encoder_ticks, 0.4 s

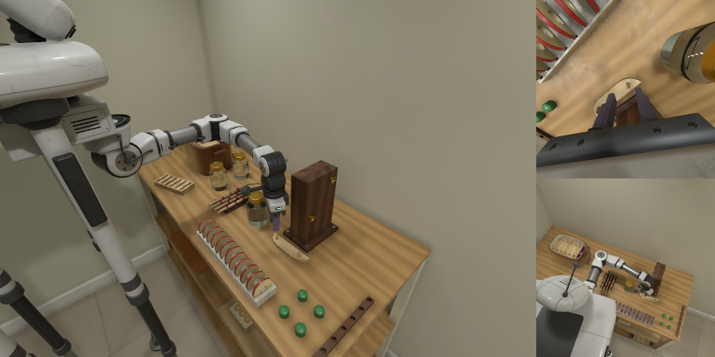R joints -6 88 93 113 93 89 107, 529 -349 892, 0 1 -100, 56 83 1, 34. Torso joints 664. Base. Camera 73 -778 1456, 61 60 -53, 68 -73 -4
1977,3044,3103,3338,3110,3059,3263,34,664,0,0,2048

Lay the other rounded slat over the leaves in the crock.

1980,3011,3153,3304,3157,3019,3293,34,664,0,0,2048
